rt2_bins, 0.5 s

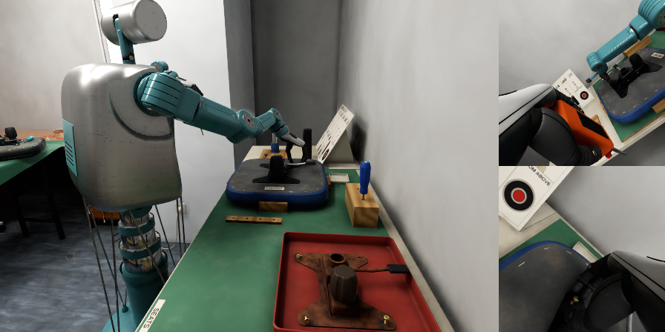R 668 -170 92, 0 -1 -100, 60 -80 0, 24, tips 15 27 124, 24 67 125, 6 66 125. L 415 252 347, 15 -15 -98, -69 69 -21, 36, tips 16 -22 124, 21 -73 126, 5 -74 125. Base. Camera -257 -992 492, 59 74 -32, 77 -64 -5

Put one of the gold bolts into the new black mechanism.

0 128 128 127 128 128 128 212 128 132 128 128 125 128 128 124 128 128 128 128 128 128 128 199 128 128 128 128 128 128 128 128 128 128 128 128
